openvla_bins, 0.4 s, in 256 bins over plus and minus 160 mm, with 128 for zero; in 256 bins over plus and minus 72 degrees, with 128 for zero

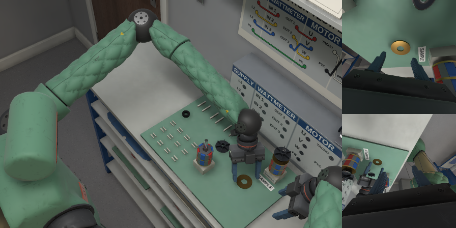R 314 258 1116, -42 42 80, -38 72 -58, 68. L 260 216 1350, 5 91 42, 99 -10 8, 68. Camera 1246, 0 -62 -78

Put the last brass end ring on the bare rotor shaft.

128 128 128 128 128 128 158 128 128 129 127 128 128 159
